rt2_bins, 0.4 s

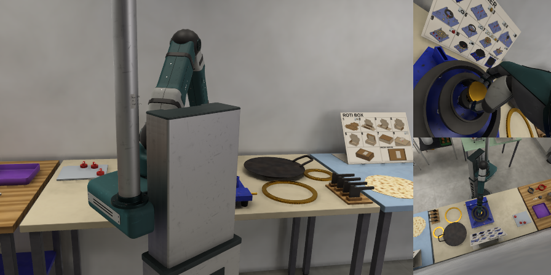R 370 -449 957, 0 0 -100, 54 -84 0, 49, tips 15 13 124, 24 77 126, 6 77 125. Base. Camera -774 576 1464, 72 -65 -26, -67 -75 3

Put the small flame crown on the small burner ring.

0 127 128 116 128 128 127 164 128 128 128 128 128 128 128 128 128 128 128 128
